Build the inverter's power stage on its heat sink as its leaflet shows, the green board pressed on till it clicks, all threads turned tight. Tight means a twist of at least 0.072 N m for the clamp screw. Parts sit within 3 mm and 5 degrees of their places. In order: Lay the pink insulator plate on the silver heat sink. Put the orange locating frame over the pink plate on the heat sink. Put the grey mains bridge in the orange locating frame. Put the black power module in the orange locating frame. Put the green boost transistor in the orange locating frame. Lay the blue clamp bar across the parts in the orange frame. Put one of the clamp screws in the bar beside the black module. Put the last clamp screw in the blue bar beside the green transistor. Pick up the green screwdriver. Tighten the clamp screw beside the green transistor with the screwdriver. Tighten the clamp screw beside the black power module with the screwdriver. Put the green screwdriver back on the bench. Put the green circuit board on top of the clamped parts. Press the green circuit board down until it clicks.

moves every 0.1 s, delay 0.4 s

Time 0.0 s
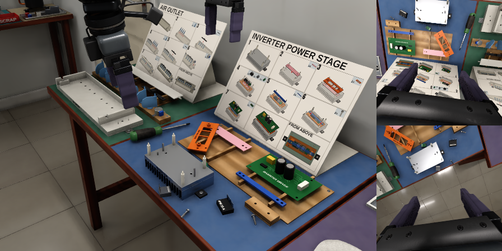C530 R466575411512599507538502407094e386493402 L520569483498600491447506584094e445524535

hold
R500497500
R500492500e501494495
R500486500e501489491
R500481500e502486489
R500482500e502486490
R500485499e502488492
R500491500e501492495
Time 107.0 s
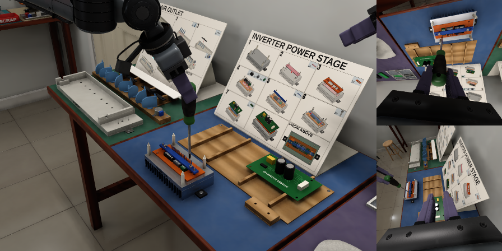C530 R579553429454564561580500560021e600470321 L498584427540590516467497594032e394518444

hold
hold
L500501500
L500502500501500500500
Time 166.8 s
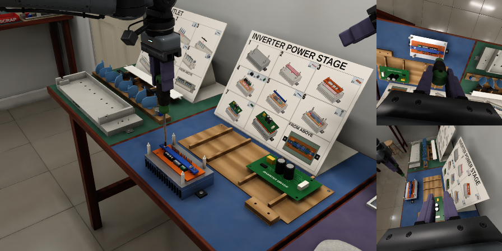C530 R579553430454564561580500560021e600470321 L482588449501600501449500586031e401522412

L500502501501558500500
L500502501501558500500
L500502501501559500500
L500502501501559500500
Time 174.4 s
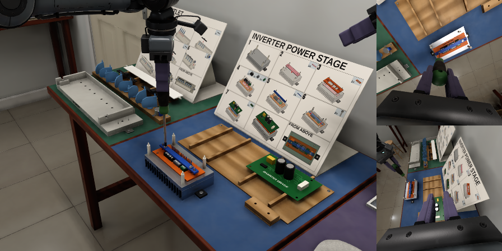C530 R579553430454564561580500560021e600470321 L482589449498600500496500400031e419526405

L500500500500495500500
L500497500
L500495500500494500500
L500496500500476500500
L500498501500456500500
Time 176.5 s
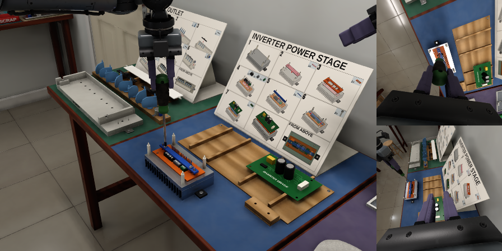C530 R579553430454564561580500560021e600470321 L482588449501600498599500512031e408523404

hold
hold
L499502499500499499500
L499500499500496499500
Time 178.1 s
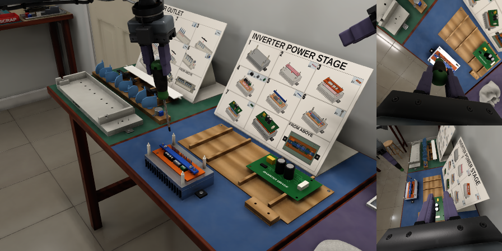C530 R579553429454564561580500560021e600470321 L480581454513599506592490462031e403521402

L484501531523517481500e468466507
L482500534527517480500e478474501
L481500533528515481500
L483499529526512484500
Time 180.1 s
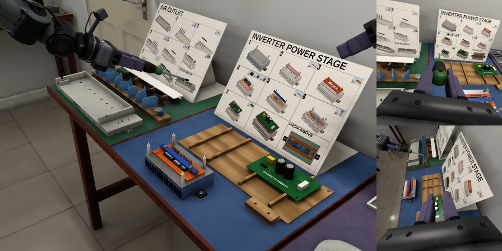C530 R579561430454564561580500560021e600476322 L465589485578547541547500411031e365502425

R500519500e500519500 L500519500e500519499
R500518500e500519500 L500518500e499518500
R500519500e500519500 L500519500e499519500
R500520500e500520500 L500520500e499520500
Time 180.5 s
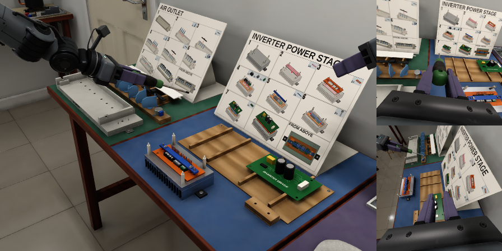C530 R579571429454564561580500560021e600486322 L465599485578547541547500412031e365511425

R500520500e500521500 L500520500e499520499
R500520500e500521500 L500520500e500520499
R500519500e500520500 L500519500e499519500
R500520500e500520500 L500519500e499519500
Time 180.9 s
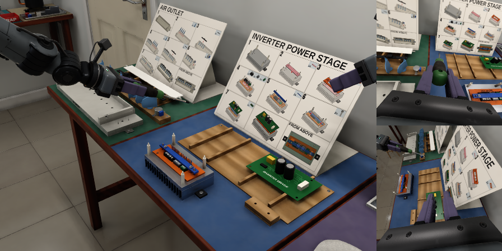C530 R579580430454564561580500560021e600495322 L465608485578547541547500412031e365520425

R500520500e500520501 L500520500e500520500
R500520500e500519500 L500519500e500519499
R500516500e501517499 L500515500e498517499
R500510500e501514498 L500510500e497513500
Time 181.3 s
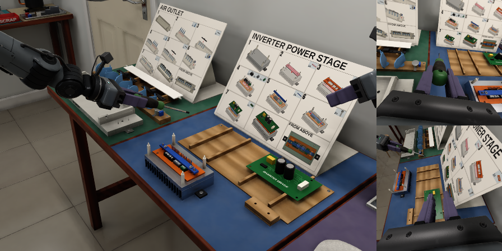C530 R579589430454564561580500560021e600504322 L465616485578547541547500412031e365529425

hold
hold
L500500500
hold
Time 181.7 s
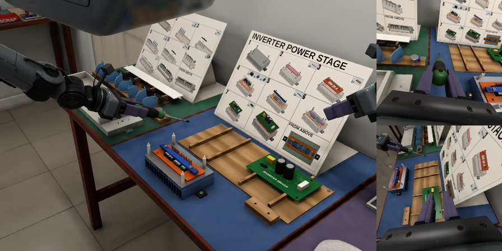C530 R578597430454564561580500560021e600512322 L465624484578547541547500412031e365538425

hold
L499505500500500500507
L497510499
L495516497
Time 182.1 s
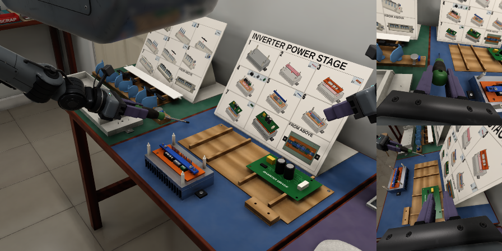C530 R579597430454564561580500560021e600514321 L465624485578547541547500412031e364539425

L493522496
L493527496
L495527497
L496523498499500502507
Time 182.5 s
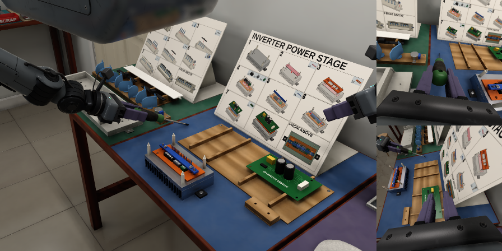C530 R579597430454564561580500560021e600514321 L464627484578546541547500411031e365540425

L497518499
L498513499
L499508499500499500500
hold
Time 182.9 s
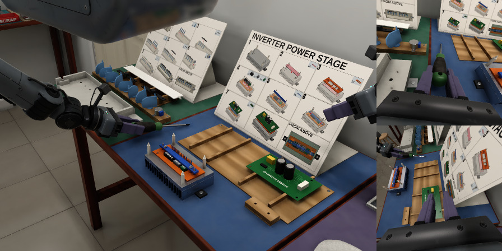C530 R579597429454564561580500560021e600514321 L461638483579546541546500411032e369544425

hold
hold
L500501501500500501511
hold
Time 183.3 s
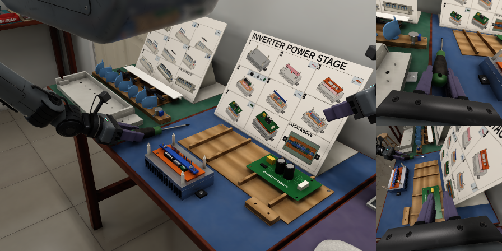C530 R579597430454564561580500560021e600514321 L460643482578546542547500412032e371547425

hold
L500500501500500500500
hold
hold
hold
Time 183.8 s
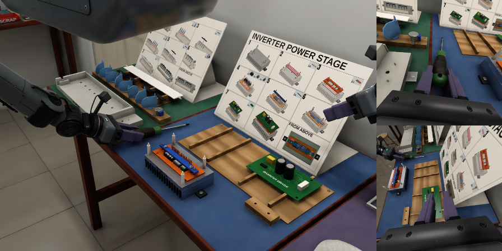C530 R579597429454564561580500560021e600514321 L460643482578547542547500412031e372547425

hold
R495508501500500500508 L500494500
R489517502500500500516 L500485500
R479528504 L499475502e487486497
R472537506500500500522 L500469507499499501500e485483498
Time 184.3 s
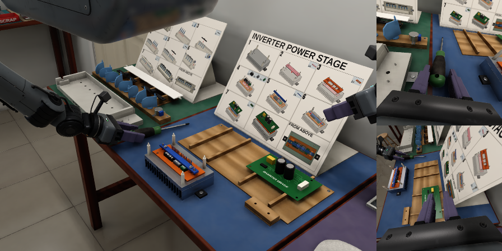C530 R579597430454564561580500560021e600514321 L460643483578547542547500412042e372547425

R468545506 L502468519498496503500
R468546506 L504471532497493504500
R473543505 L506477544495490506500
R480537504 L506481552495487507500
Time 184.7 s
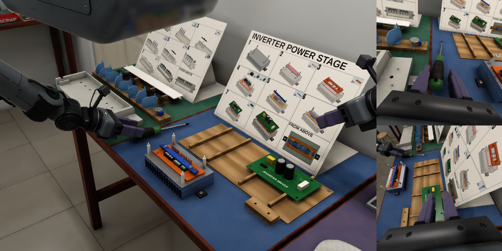C530 R574604431454564561580500560025e599518324 L461637483578547542547500412042e368544424

R489526502 L506483554495487507500
R495514500 L506485549495488506500
R499506500 L505489537497491504500
L503493524498494503500e508507510
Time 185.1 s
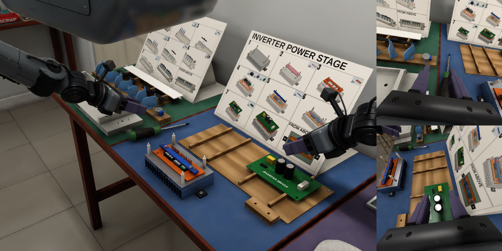C530 R561621433454564561580501560043e594530331 L462625493572552545554499416042e365540428

L500497512499497502500
L500499503
hold
hold
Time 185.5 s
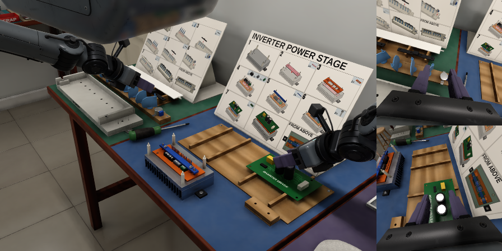C530 R557631434454564561580500560043e591535334 L465618517556563554569500428042e369543438

hold
R500500500
R500503500
R500508500
R499512500
R499516500
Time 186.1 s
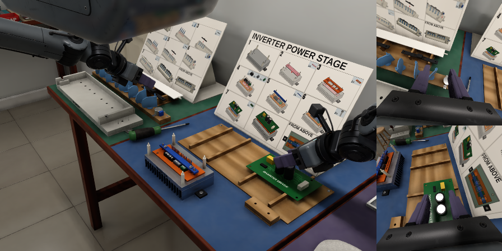C530 R557631434454564561580500560043e591535334 L465617520554564555571500430042e370544439

R499515500
R500510500
R501505500500500499500
R501502500
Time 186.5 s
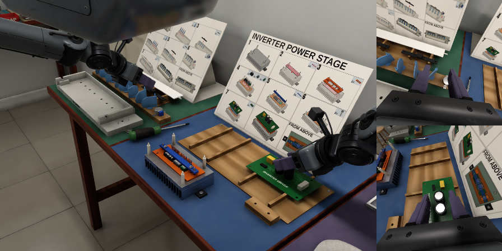C530 R557634434454564561580500560043e590537336 L465617520554564555571500430042e370544439

R500501500
R500500500500500500460
R500500500500500500460
R500500500500500500460
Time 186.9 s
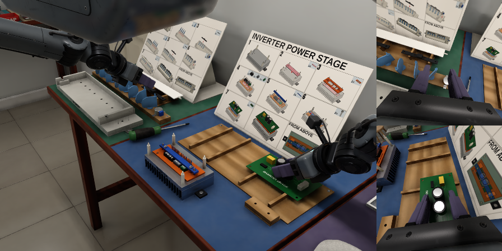C530 R557639434454564561580500560043e589539338 L465617520554564555571500430042e370544439

hold
hold
R500500500500500500472
hold
hold
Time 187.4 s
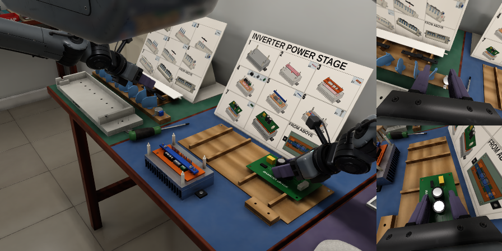C530 R557639434454564561580500560042e589539338 L465617520554564555571500430042e370544439

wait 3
R500494500
R500486500
R499476500
R495469501
R483471502
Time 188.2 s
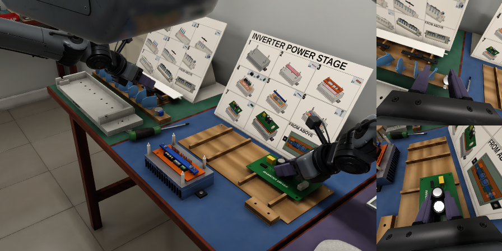C530 R557639434454564561580500560026e589539338 L465617520554564555571500430042e370544439

R470477503
R456485504
R447492504
R442495505
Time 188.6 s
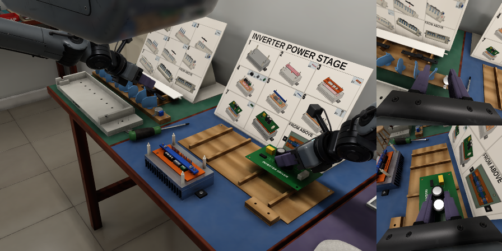C530 R556630434454565561580500560024e592534334 L465617520554564555571500430042e370544439

R442495505
R443495505
R443495504
R442495504
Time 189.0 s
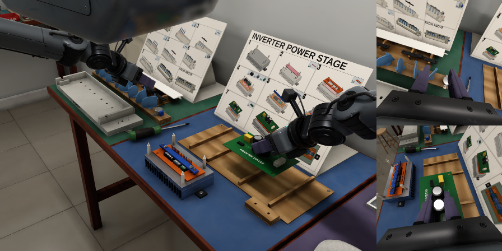C530 R538623436454565561580500560024e591536333 L465617520554564555571500430042e370544439

R444496504
R454500504
R466504503
R481506501
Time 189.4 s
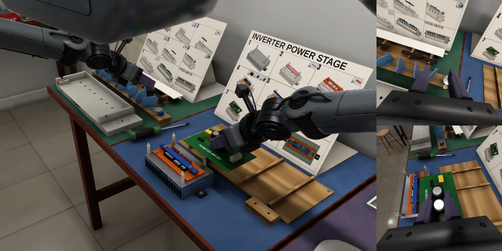C530 R513621438454564561580500560024e585544339 L465617520554564555571500430042e370544439

R492506500
R498504500
hold
hold
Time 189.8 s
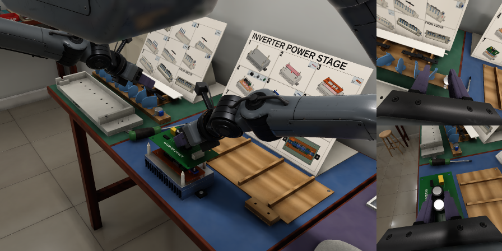C530 R494620440454564561580500560024e576552345 L465617520554564555571500430042e370544439

R500500500500499500520
hold
hold
hold
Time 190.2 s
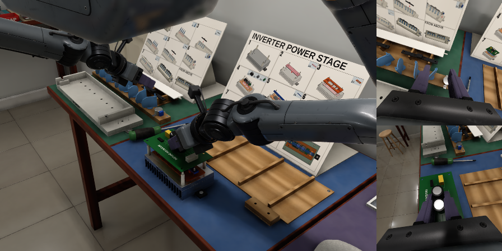C530 R490623440454564561580500560024e574554346 L465617520554564555571500430042e370544439

hold
hold
hold
hold
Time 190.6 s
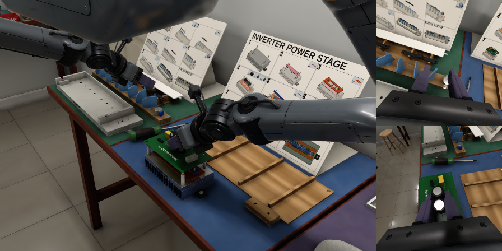C530 R490623440454564561580500561026e574554346 L465617520554564555571500430042e370544439

R500503500
R501505500500501500500
R500506500
R500505500
R500503501
hold
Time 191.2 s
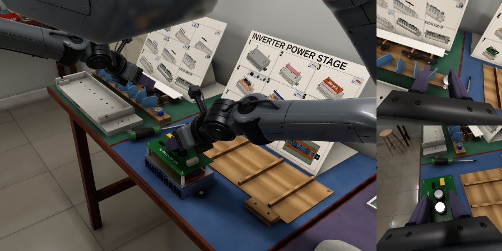C530 R490623440454564561580500560044e574554346 L465617520554564555571500430042e370544439

hold
R500500500500500500460
R500500500500500500460
R500500500500500500460
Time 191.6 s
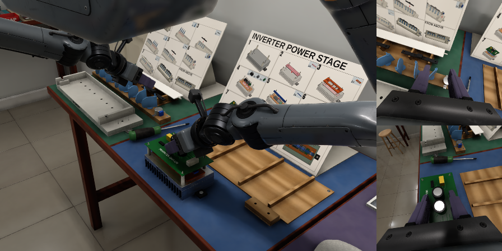C530 R490625440454564561580500560044e573555346 L465617520554564555571500430042e370544439

R500500500500500500460
R500500500500500500473
hold
hold
hold
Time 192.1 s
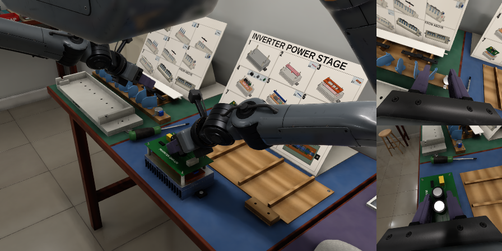C530 R490625440454564561580500560027e573555346 L465617520554564555571500430042e370544439

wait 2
R500502501
R500505500
R500509500
R500513499
R501515499500500500500
R500517499
hold
